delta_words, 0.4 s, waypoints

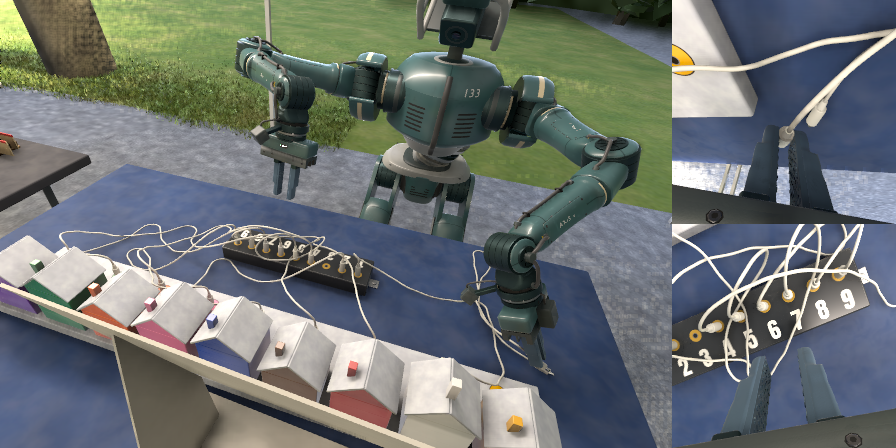R -85 426 653, -11 98 -18, -89 -1 45, 24. L 394 539 342, 42 84 -36, 64 1 77, 10. Base. Camera 597, 4 62 79, 100 -7 0

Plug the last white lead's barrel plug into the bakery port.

R right 0 L left 1 up 31 near 4 tipaway 8 ccw 20 tipleft 15 close 10 B500500500
